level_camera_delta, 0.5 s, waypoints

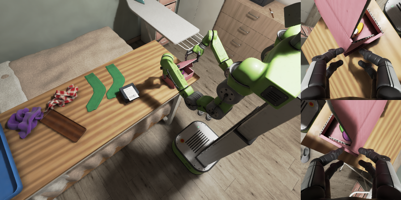R 378 929 992, -43 90 -6, -87 -40 27, 38, tips 19 -27 146, 18 27 147, -18 28 147, -18 -28 146. L 183 930 840, 16 90 41, 6 41 -91, 36, tips 18 27 147, 18 -25 147, -18 -28 147, -18 28 147. Base. Camera 1057, 5 85 53, 100 -5 0

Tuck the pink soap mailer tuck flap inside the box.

R500409494517461488503t499500501i500502500m500500500r500500500 L498491534504553516504t500501500i500498500m500500500r500500500 B500500500
